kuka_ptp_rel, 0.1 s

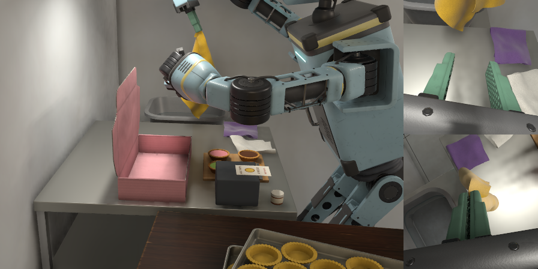R joints 149 26 -111 63 144 -115 -120, 489 -192 369, -44 14 -89, 30 95 0, 2. L joints 106 33 -81 90 129 -59 -59, 503 2 188, -20 -80 -56, -97 24 0, 40. Torso joints 432. Base. Camera 460 1450 580, 0 -94 -35, -100 -1 3

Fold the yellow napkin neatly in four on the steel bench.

R: PTP_REL {A1 1.64, A2 -1.58, A3 -3.29, A4 -0.34, A5 1.23, A6 0.00, A7 -5.23}
R: GRIP(4.7)
L: PTP_REL {A1 -0.45, A2 -0.78, A3 0.37, A4 -0.83, A5 0.62, A6 -0.45, A7 -1.20}
